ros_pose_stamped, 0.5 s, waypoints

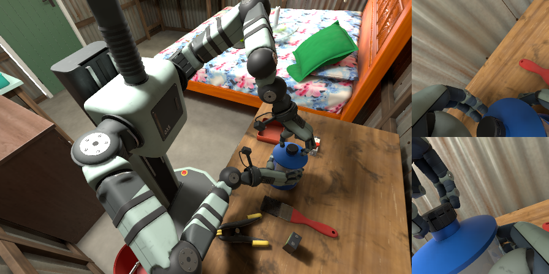R 504 43 859, 35 90 -25, 93 -36 0, 81, tips 13 -10 103, 18 88 104, 4 87 105, -10 86 102. L 506 49 936, 0 2 -100, -99 15 1, 45, tips 13 -10 104, 20 -68 105, 5 -68 105, -8 -34 55. Base. Camera 429 -348 1398, -31 59 -75, 93 37 -10
right_pose: {position: {x: 0.5037, y: 0.0431, z: 0.8586}, orientation: {x: -0.651, y: -0.447, z: -0.507, w: 0.345}}
right_gripper: {position: 0.0806}
right_thumb: {thumb_x: 0.0127, thumb_y: -0.0101, thumb_z: 0.1030}
right_index: {index_x: 0.0181, index_y: 0.0881, index_z: 0.1041}
right_middle: {middle_x: 0.0038, middle_y: 0.0871, middle_z: 0.1054}
right_ring: {ring_x: -0.0103, ring_y: 0.0859, ring_z: 0.1019}
left_pose: {position: {x: 0.5060, y: 0.0489, z: 0.9357}, orientation: {x: -0.653, y: 0.757, z: 0.007, w: 0.004}}
left_gripper: {position: 0.0450}
left_thumb: {thumb_x: 0.0130, thumb_y: -0.0104, thumb_z: 0.1043}
left_index: {index_x: 0.0200, index_y: -0.0682, index_z: 0.1050}
left_middle: {middle_x: 0.0053, middle_y: -0.0679, middle_z: 0.1051}
left_ring: {ring_x: -0.0083, ring_y: -0.0341, ring_z: 0.0549}
base: {forward: 0.0000, left: 0.0000, turn_left: 0.000}

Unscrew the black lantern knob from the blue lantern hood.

right_pose: {position: {x: 0.5037, y: 0.0432, z: 0.8562}, orientation: {x: -0.654, y: -0.448, z: -0.502, w: 0.345}}
right_gripper: {position: 0.0698}
right_thumb: {thumb_x: 0.0087, thumb_y: 0.0059, thumb_z: 0.1050}
right_index: {index_x: 0.0168, index_y: 0.0754, index_z: 0.1074}
right_middle: {middle_x: 0.0032, middle_y: 0.0752, middle_z: 0.1062}
right_ring: {ring_x: -0.0095, ring_y: 0.0781, ring_z: 0.1026}
left_pose: {position: {x: 0.5245, y: 0.0312, z: 0.9408}, orientation: {x: -0.626, y: 0.780, z: 0.006, w: 0.006}}
left_gripper: {position: 0.0331}
left_thumb: {thumb_x: 0.0129, thumb_y: -0.0114, thumb_z: 0.1043}
left_index: {index_x: 0.0200, index_y: -0.0671, index_z: 0.1050}
left_middle: {middle_x: 0.0047, middle_y: -0.0673, middle_z: 0.1050}
left_ring: {ring_x: -0.0083, ring_y: -0.0341, ring_z: 0.0551}
base: {forward: 0.0002, left: 0.0002, turn_left: 0.001}
